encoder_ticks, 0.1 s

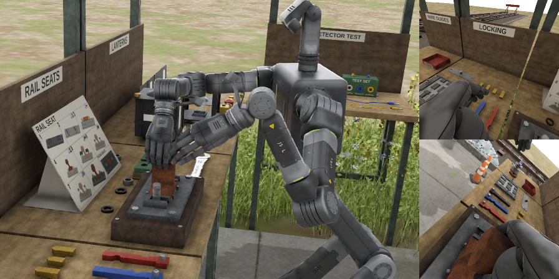R joints 85 8 -78 82 86 -65 -4, 459 129 181, -4 -4 -100, 22 97 -5, 46, tips 17 11 124, 21 76 124, 4 68 125, -13 73 122, -29 81 109. L joints 22 54 30 120 68 -98 57, 418 403 320, 32 -56 -77, -87 -50 0, 96, tips 15 12 123, 21 -106 124, 4 -106 125, -13 -107 122, -28 -104 102. Torso joints 292. Base. Camera 574 1760 794, -14 -94 -31, -99 13 6
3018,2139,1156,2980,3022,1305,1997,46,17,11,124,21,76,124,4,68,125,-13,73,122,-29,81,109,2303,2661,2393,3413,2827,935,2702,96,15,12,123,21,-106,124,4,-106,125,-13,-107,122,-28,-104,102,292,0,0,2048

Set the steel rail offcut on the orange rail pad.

3021,2139,1157,2982,3022,1304,1999,47,17,11,124,21,77,124,4,69,124,-13,73,122,-29,82,109,2304,2661,2391,3412,2827,935,2702,96,15,12,123,21,-106,124,4,-106,125,-13,-107,122,-28,-104,102,292,0,0,2048
